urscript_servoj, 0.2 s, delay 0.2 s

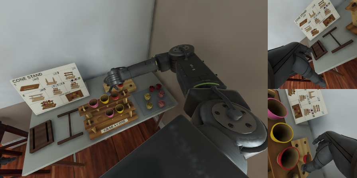R joints 79 45 -102 108 34 -63 55, 547 -170 259, 10 -29 -95, 94 35 0, 45, tips 12 0 104, 12 79 105, 5 36 63, -8 34 55, -18 33 50. L joints -32 56 19 134 40 -65 30, 377 349 262, 0 0 -100, -100 0 0, 81, tips 13 10 103, 18 -89 104, 3 -89 105, -11 -90 102, -24 -88 86. Torso joints 930. Base. Head -34 52. Camera 115 -42 773, 51 -35 -78, -57 -82 0
servoj([1.3761, 0.7912, -1.7730, 1.8907, 0.5947, -1.1049, 0.9610]) # right
rq_move(112) # right
set_thumb([0.012, 0.000, 0.104]) # right
set_index([0.012, 0.079, 0.105]) # right
set_middle([0.005, 0.036, 0.063]) # right
set_ring([-0.008, 0.034, 0.055]) # right
set_little([-0.018, 0.033, 0.050]) # right
servoj([-0.5588, 0.9805, 0.3302, 2.3372, 0.7038, -1.1275, 0.5169]) # left
rq_move(0) # left
set_thumb([0.013, 0.010, 0.103]) # left
set_index([0.018, -0.089, 0.104]) # left
set_middle([0.003, -0.089, 0.105]) # left
set_ring([-0.011, -0.090, 0.102]) # left
set_little([-0.024, -0.088, 0.086]) # left
set_torso([0.930])
set_base([0.000, 0.000, 0.0000])
set_head([-0.6016, 0.8993])

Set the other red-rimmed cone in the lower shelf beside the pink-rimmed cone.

servoj([1.2794, 0.6740, -1.7397, 1.4514, 0.5999, -1.0398, 1.0374]) # right
set_thumb([0.012, -0.001, 0.104]) # right
set_little([-0.018, 0.033, 0.049]) # right
servoj([-0.5596, 0.9808, 0.3316, 2.3380, 0.7046, -1.1281, 0.5169]) # left
set_base([0.000, 0.000, -0.0001])
set_head([-0.5988, 0.8999])
